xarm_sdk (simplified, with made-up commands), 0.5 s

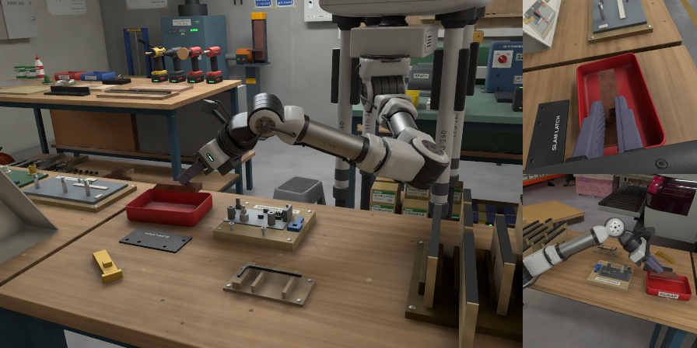R 812 -247 92, 16 -78 -61, -98 -20 1, 13. Base. Camera 1494 338 404, -81 -48 -33, -50 87 -4
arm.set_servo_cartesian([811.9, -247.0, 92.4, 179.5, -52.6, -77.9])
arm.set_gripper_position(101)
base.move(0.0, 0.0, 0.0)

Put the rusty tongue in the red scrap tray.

arm.set_servo_cartesian([815.3, -264.5, 77.9, 179.7, -52.9, -77.7])
arm.set_gripper_position(0)
base.move(0.1, -0.2, 0.0)
